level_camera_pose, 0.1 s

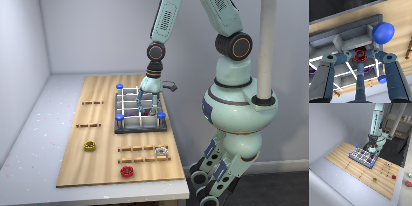R -24 618 1148, -12 98 -14, -62 -19 -76, 27, tips 0 -21 146, 19 11 147, -19 11 147. Base. Camera 685, 0 45 89, 100 0 0
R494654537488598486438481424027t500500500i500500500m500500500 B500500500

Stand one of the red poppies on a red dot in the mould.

R494654537488598486438481424012t500500499i499499499m502499498
